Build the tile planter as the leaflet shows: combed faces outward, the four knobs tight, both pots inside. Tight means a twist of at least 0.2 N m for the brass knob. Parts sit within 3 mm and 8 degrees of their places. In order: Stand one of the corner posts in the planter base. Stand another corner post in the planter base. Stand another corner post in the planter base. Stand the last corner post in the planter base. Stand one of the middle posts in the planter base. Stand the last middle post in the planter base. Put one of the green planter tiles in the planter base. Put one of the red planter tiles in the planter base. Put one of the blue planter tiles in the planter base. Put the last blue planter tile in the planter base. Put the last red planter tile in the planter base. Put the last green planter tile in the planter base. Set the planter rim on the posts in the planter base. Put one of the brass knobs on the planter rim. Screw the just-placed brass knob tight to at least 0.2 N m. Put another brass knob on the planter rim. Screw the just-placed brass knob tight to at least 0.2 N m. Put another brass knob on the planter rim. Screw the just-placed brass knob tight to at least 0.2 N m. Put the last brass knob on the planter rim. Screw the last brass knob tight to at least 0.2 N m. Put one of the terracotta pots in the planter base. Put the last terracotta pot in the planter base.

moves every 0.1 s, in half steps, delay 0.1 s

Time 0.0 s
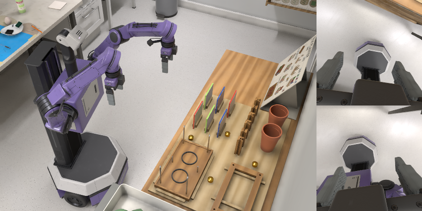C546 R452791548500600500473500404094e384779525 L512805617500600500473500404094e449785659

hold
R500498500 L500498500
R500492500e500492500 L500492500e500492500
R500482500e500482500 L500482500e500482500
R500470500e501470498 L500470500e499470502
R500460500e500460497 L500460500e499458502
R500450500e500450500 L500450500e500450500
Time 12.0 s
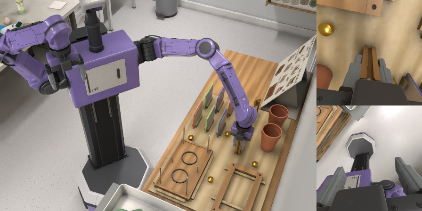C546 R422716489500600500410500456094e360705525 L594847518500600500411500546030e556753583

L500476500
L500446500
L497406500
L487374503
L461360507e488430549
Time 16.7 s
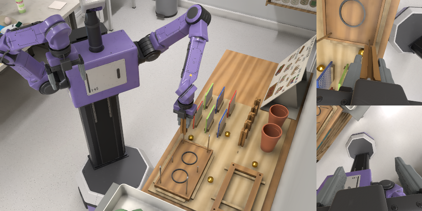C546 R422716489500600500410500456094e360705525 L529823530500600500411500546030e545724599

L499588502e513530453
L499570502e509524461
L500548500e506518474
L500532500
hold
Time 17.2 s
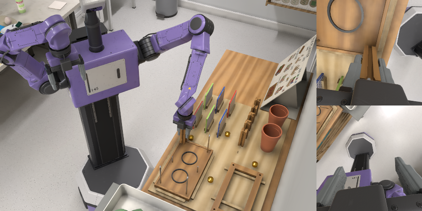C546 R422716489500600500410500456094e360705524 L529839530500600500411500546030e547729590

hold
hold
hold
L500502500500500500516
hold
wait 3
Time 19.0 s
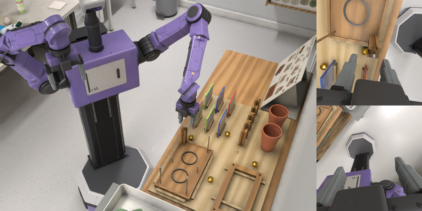C546 R422716489500600500410500456094e360705524 L533818531500600499411501546046e546724605

L655496529e529548547
L665510532e530552535
L669516533e528552526
L669516533e527550514
L668518535e524548502
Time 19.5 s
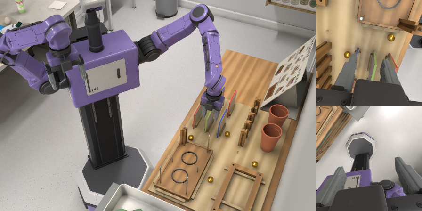C546 R422716489500600500410500456094e360705524 L562815535499600499411499546046e551732614

L668518535e525544489
L668518535e522542477
L654524531e521538465
L628538528
L592548521
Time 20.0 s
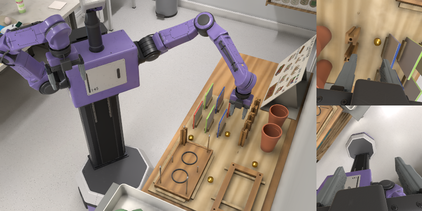C546 R422716489500600500410500456094e360705524 L595818541499600500411499546046e556741612

L555556512
L526548506
L512532502
hold
hold
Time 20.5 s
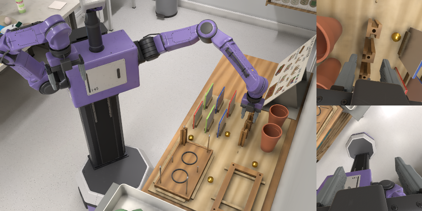C546 R422716489500600500410500456094e360705524 L607828543499600500411499546046e558746606

hold
hold
L497520503
L499544504
L499574504
L499590502
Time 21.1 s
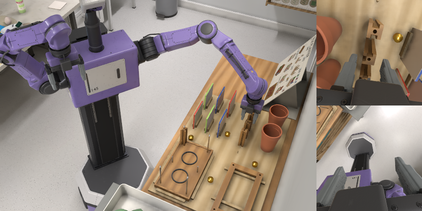C546 R422716489500600500410500456094e360705524 L607829543500600500411500546046e558747606

L499586502
L500570500
L500544500
L500524500
L500510500
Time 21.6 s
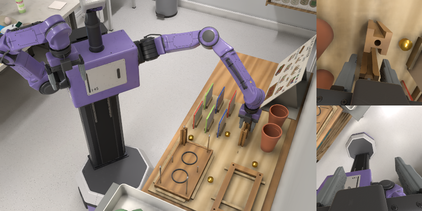C546 R422716489500600500410500456094e360705524 L607846544500600500411500546046e560752602

L500504500500500500460
L500502500500500500460
L500500500500500500461
hold
L499496502
L499474502e500496516
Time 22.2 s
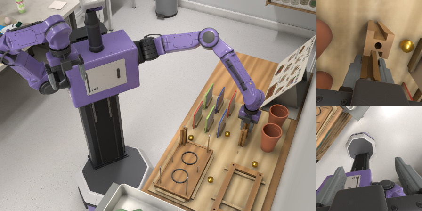C546 R422716489500600500410500456094e360705524 L607847544500600500411500546030e560753601

L500442500
L498396499
L496360499500498500500
L484342492500492500500
L465344479502486501500e476438519
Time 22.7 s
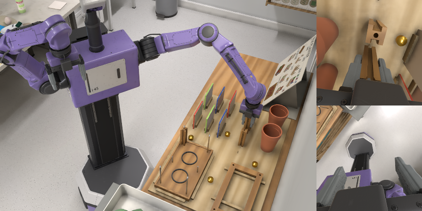C546 R422716489500600500410500456094e360705524 L607834544500600499411501545030e559748606

L432374454502472501500e473436501
L398410432502458501500
L372442413502444501500
L356464404502438501500
L350474399502436501500e452430432
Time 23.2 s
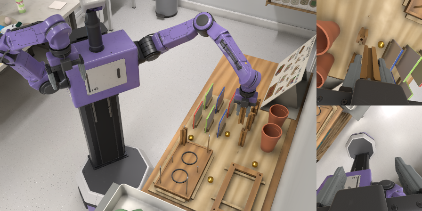C546 R422716489500600500410500456094e360705525 L596812536500600499405501530030e553735606

L345480398500436503500
L345482398499434502500
L345482398499434502500
L345482398499434502500e421450407
L344482397499434502500e417460406
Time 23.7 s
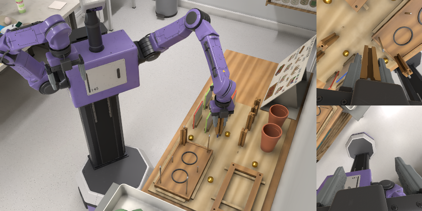C546 R422716489500600500410500456094e360705524 L563806515501600500402501483030e542721591

L345482396499434502500e411470406
L345482396499434502500e406478404
L345482396499434502500
L344484397499434502500
L345484398499436502500
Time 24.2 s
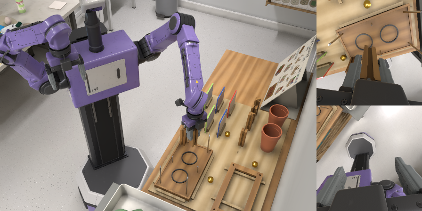C546 R422716489500600500410500456094e360705525 L533802495501600500419501441030e523715573

L348486401499438502500
L368500412499446502500
L392520429499456502500
L429540454499470502500
L461552475
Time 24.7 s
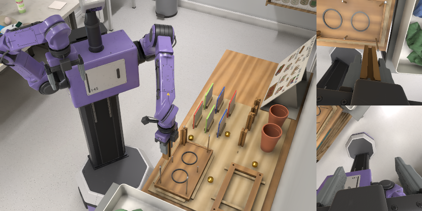C546 R422716489500600500410500456094e360705524 L505800478501600500448501415030e503718557

L483542489
hold
hold
hold
hold
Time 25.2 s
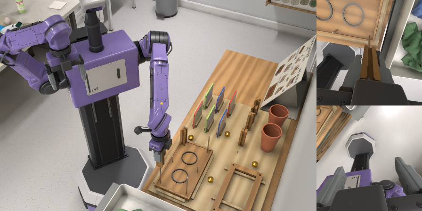C546 R422716489500600500410500456094e360705524 L501807474500600500454500411030e500721553

hold
hold
L500502500
L500506500
L500510500
L500514500
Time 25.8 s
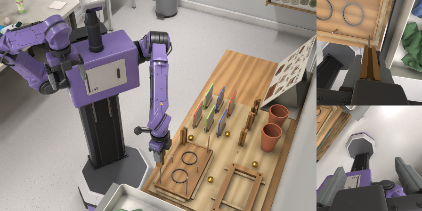C546 R422716489500600500410500456094e360705524 L500808474500600500454500411030e500722553

L502514501
L502514501
L500514500
L500516500e508506496
L500516500
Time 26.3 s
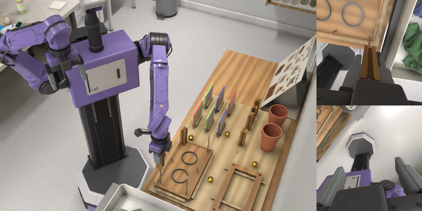C546 R422716489500600500410500456094e360705524 L501811474500600500454500411030e500722552

L500514500
L500514500
hold
hold
hold
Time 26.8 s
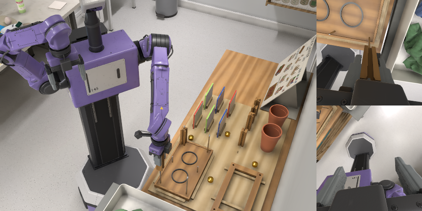C546 R422716489500600500410500456094e360705524 L501813474500600500454500411030e501724551

hold
L500522500
L500546500
L500574500
L500592500
L500604500
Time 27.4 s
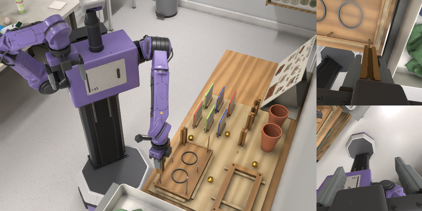C546 R422716489500600500410500456094e360705524 L501821474500600500454500411030e501726549

L500604500
L499588502
L499568502
L500548500
L500532500
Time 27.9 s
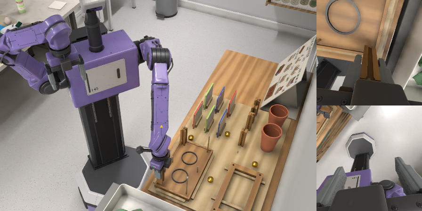C546 R422716489500600500410500456094e360705524 L501839474500600500454500411030e501735543

L500518500
hold
hold
hold
L500500500500500500516
hold
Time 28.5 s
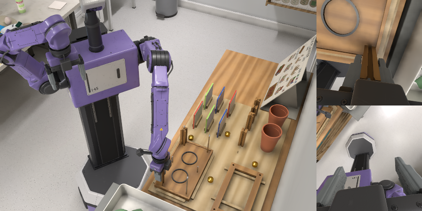C546 R422716489500600500410500456094e360705524 L501842474500600500454500411030e501737542

hold
hold
L499496502
L499474502
L500444500
L502402501
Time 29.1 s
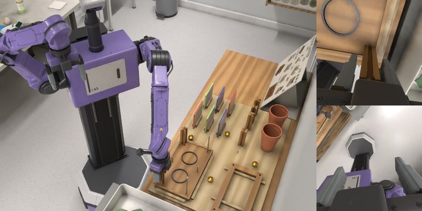C546 R422716489500600500410500456094e360705524 L500841474500600500454500411046e501737542

L503368503500498500500
L519364515500492500500e512430551
L540380533502484501500
L575420557502470501500
L606456579502458501500
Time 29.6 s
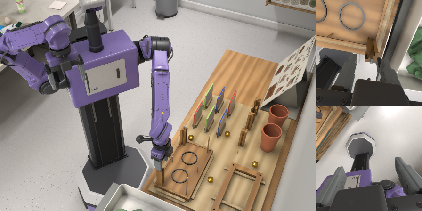C546 R422716489500600500410500456094e360705524 L502821475500600499456500410046e502724551

L627486594502448501500
L636500605502444501500
L640506607500442500500
L641508609500442500500
L641508609501442498500e549482556
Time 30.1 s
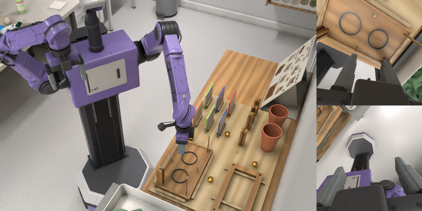C546 R422716489500600500410500456094e360705524 L527814493500600499489499401046e510715563

L641510609503442500500e550490552
L641510609503442500500
L643510610500442500500
L643510610500442500500
L641510609501442498500
